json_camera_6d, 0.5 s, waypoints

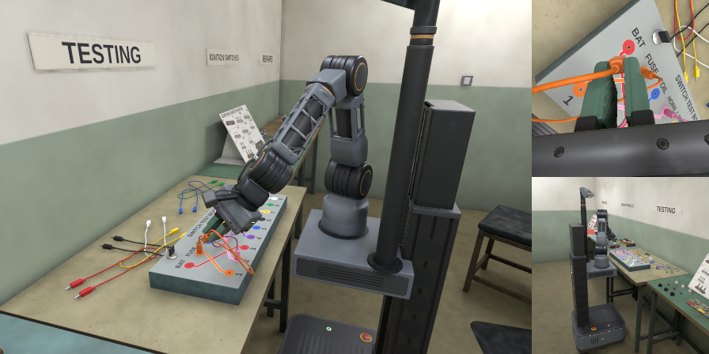R -114 121 713, -65 70 28, -64 -71 29, 11. Base. Camera 532, 2 -94 -34
{"arm": {"position": [-0.114, 0.121, 0.713], "rotation": [-0.407, -0.012, -0.913, -0.637, -0.713, 0.294], "gripper": 0.011}, "base": [0.000, 0.000, 0.000]}

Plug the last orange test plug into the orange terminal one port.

{"arm": {"position": [-0.097, 0.116, 0.723], "rotation": [-0.638, -0.225, -0.736, -0.478, -0.633, 0.609], "gripper": 0.000}, "base": [0.000, 0.000, 0.000]}
